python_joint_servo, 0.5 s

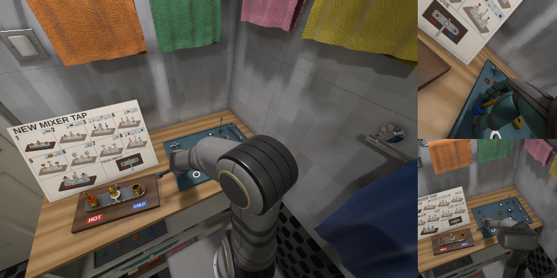R joints 17 3 30 134 -63 19 82, 442 46 36, 0 0 -100, 97 -25 0, 33, tips 12 16 105, 20 62 106, 5 62 105. Torso joints 468. Base. Camera 13 122 624, 65 -32 -69, -45 -90 0
arm.servo_j([0.302, 0.053, 0.517, 2.346, -1.094, 0.330, 1.439])
arm.gripper.move(0.033)
arm.move_thumb(0.012, 0.016, 0.105)
arm.move_index(0.020, 0.062, 0.106)
arm.move_middle(0.005, 0.062, 0.105)
torso.move(0.468)
base.move(0.000, 0.000, 0.000)

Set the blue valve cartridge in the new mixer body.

arm.servo_j([0.289, 0.082, 0.507, 2.351, -1.206, 0.326, 1.548])
arm.gripper.move(0.031)
arm.move_thumb(0.012, 0.019, 0.105)
arm.move_index(0.020, 0.059, 0.106)
arm.move_middle(0.005, 0.060, 0.105)
